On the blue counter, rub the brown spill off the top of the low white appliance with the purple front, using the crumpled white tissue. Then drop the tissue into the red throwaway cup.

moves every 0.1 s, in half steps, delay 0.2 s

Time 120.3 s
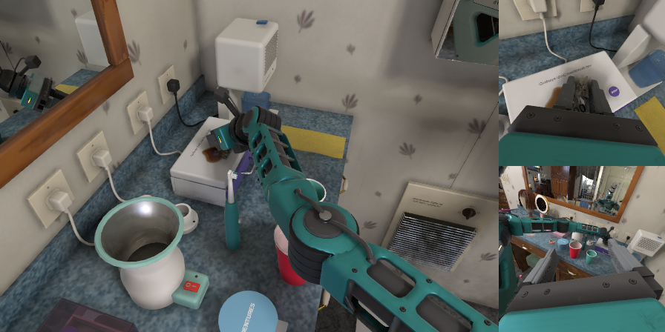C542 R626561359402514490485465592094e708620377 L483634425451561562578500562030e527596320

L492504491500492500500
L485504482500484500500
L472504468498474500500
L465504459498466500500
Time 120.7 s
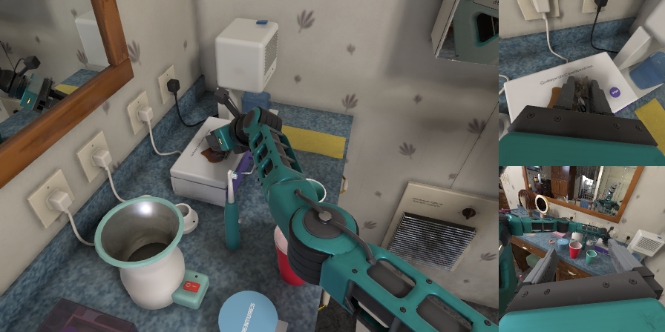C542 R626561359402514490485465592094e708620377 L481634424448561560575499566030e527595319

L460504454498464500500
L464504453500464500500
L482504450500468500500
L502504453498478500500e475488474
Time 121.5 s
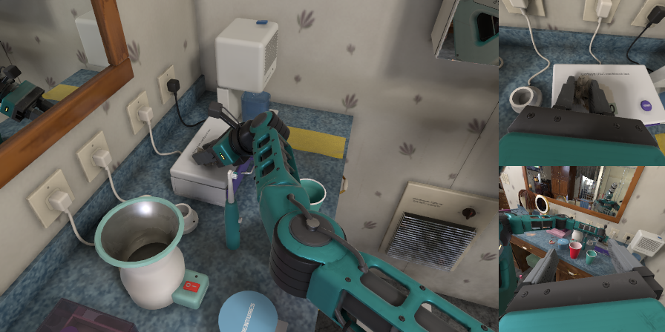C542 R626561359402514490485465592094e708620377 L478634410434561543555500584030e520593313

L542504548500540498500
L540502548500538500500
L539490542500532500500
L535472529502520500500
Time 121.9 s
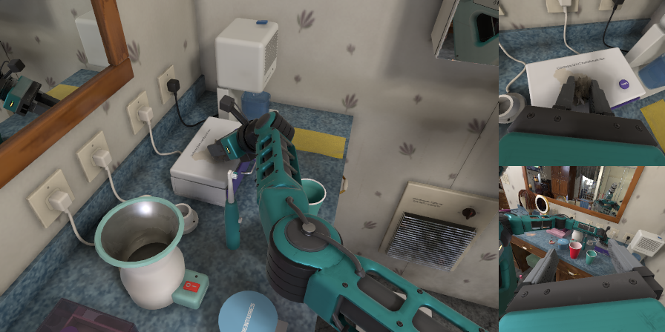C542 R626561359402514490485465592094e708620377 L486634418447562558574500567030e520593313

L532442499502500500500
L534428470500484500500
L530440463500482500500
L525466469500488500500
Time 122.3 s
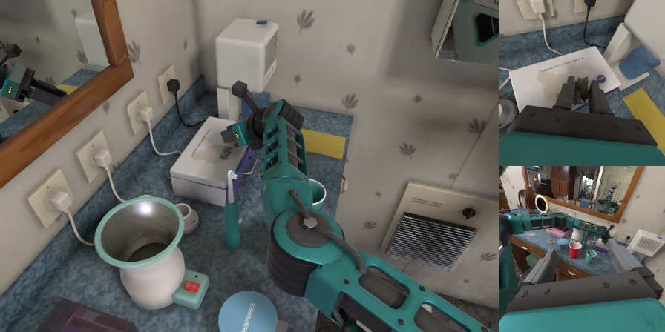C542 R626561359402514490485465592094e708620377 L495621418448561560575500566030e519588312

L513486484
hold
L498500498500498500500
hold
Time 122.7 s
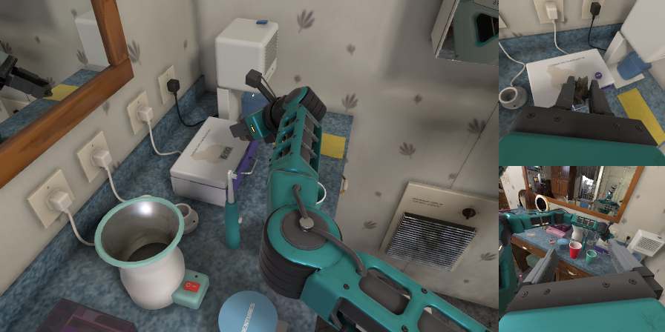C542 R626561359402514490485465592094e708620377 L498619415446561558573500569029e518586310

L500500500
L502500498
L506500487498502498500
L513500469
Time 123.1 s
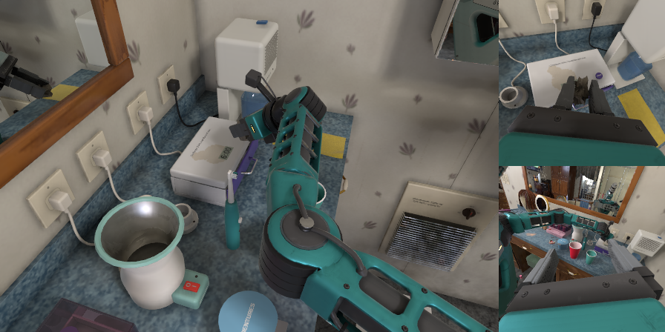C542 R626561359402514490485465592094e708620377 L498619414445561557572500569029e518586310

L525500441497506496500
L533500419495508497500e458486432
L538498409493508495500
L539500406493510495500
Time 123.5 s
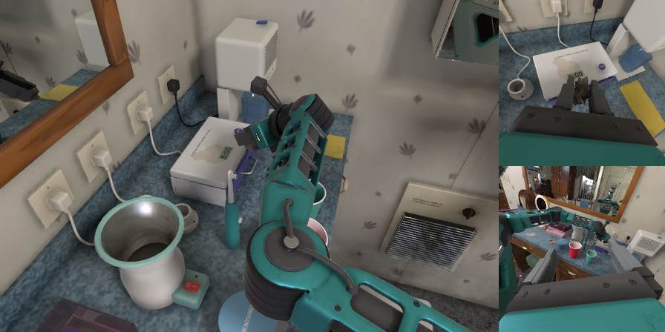C542 R626561359402514490485465592094e708620377 L503619402449563558575500566029e511584299

L539502406493510495500
L539502404493508495500
L541500404493508495500
L541500406493510495500e486494429
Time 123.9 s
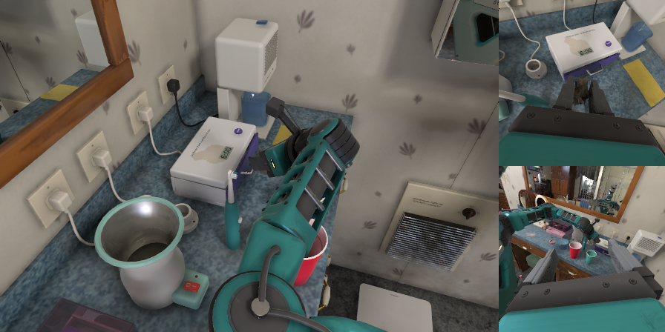C542 R626561359402514489485465592094e708620377 L511619381455568559580500561029e504584283

L541502406491510495500e488494427
L539502406493508493500e492502426
L536510411493508495500e497506432
L532520424493508497500e501508443
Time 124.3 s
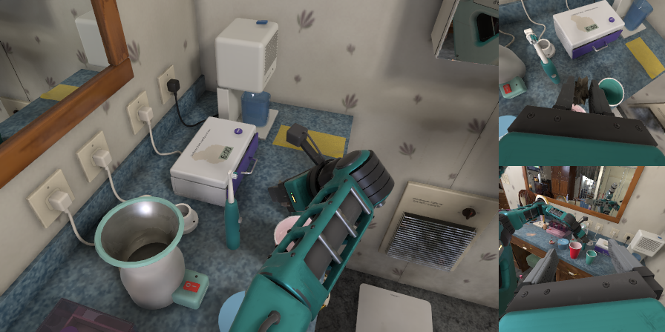C542 R626561359402514489485465592094e708620377 L521619358463572558584500554029e501583266

L522528452495504497500
L510530476
L503520491
hold
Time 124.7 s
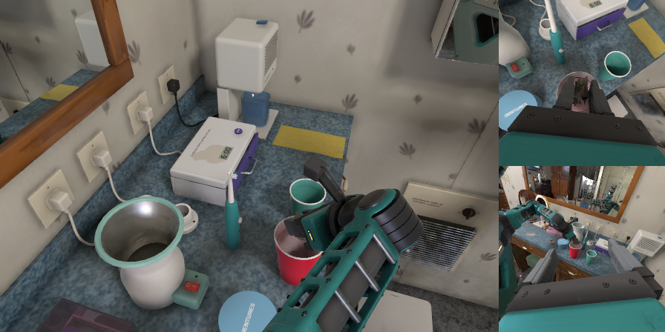C542 R626561359402514490485465592094e708620377 L525624349465574557586500552029e501586257

hold
hold
L500500502500500500535
hold
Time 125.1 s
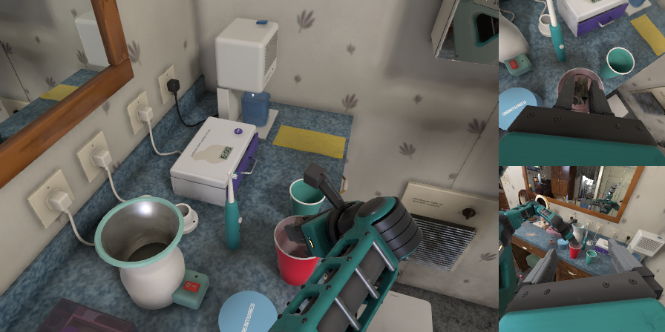C542 R626561359402514490485465592094e708620377 L525625348465574557586500552029e501586257

hold
hold
hold
hold
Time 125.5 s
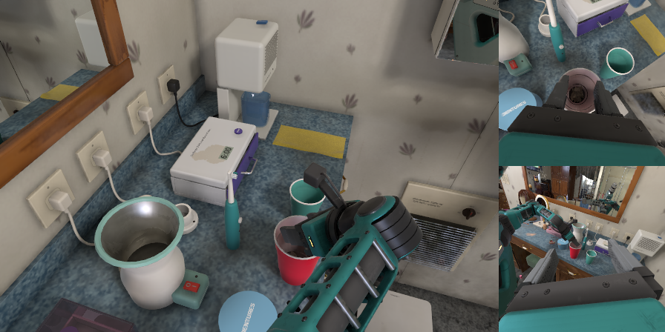C542 R626561359402514490485465592094e708620377 L525625349465574557586500552057e501586257

hold
hold
L502496498
L503486493
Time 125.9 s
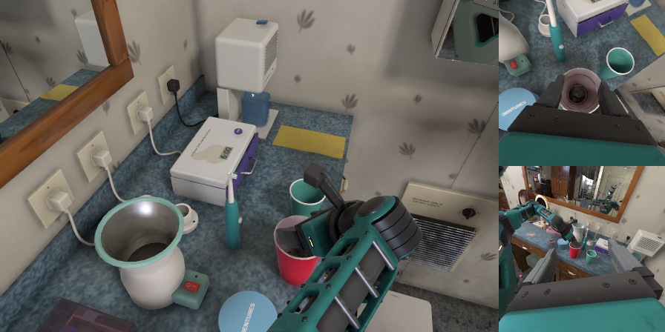C542 R626561359402514490485465592094e708620377 L525625349465574557586500552064e501586257

L506468489500500500530
L511446482
L514434477
L514432475
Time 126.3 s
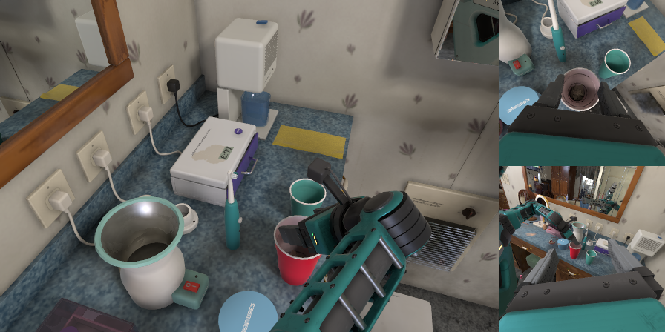C542 R626561359402514490485465592094e708620377 L527618346465574557586500552071e501584256

L511442480
L508462487
L505480493
hold
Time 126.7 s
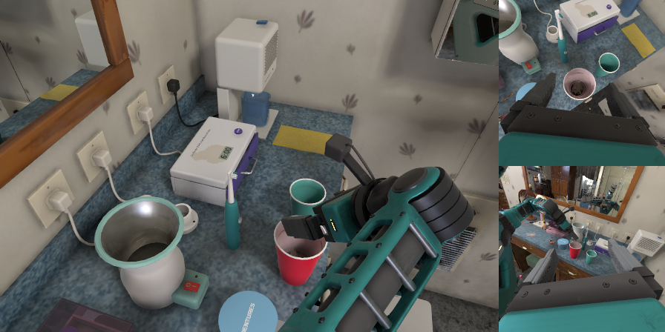C542 R626561359402514490485465592094e708620377 L530605341465574557586500552094e502580255

hold
hold
hold
hold
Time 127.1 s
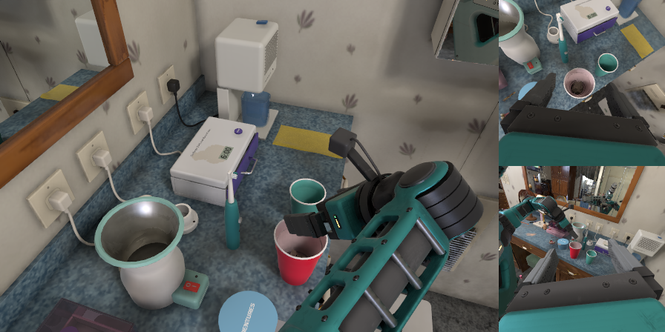C542 R626561359402514490485465592094e708620377 L530604341465574557586500552094e502580255

hold
hold
hold
hold
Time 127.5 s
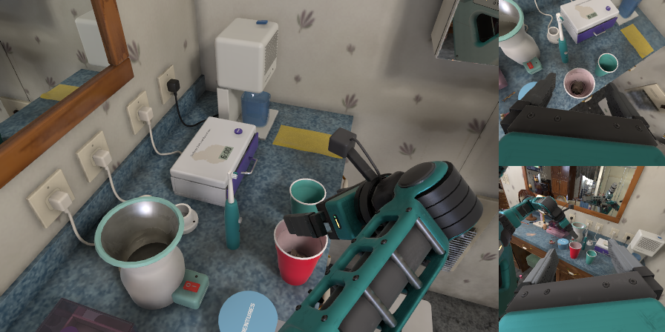C542 R626561359402514490485465592094e708620377 L530604341465574557586500552094e502580255

hold
hold
hold
hold
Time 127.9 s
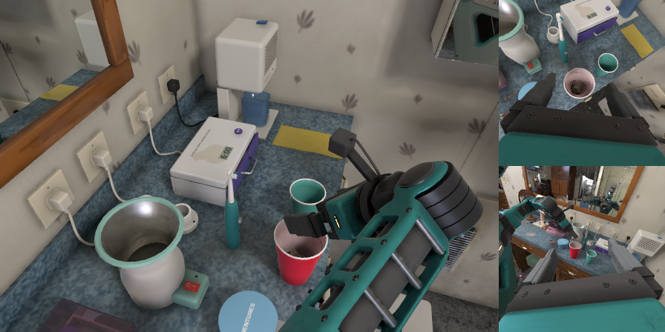C542 R626561359402514490485465592094e708620377 L530605341465574557586500552094e502580255

hold
hold
hold
hold
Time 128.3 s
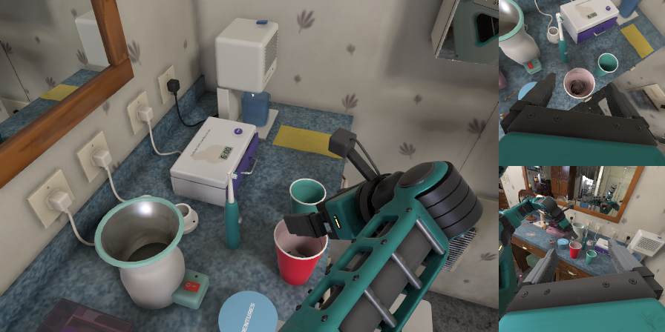C542 R626561359402514490485465592094e708620377 L530605341465574557586500552094e502580255

hold
hold
hold
hold
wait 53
done
